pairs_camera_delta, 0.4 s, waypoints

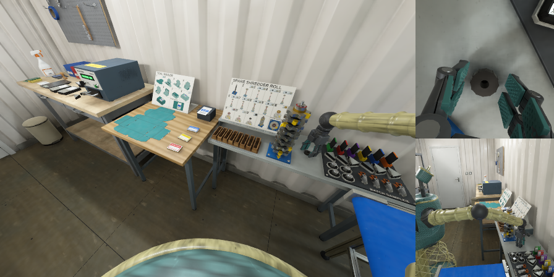R 641 79 878, 0 77 64, 21 63 -75, 55. Base. Camera 615, 0 -76 -64

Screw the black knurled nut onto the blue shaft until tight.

position x=+0 y=+4 z=+3 rotation rx=+0.0 ry=-0.1 rz=+0.0 grip=-42 | base forward=+0 left=+0 turn_left=+0.0
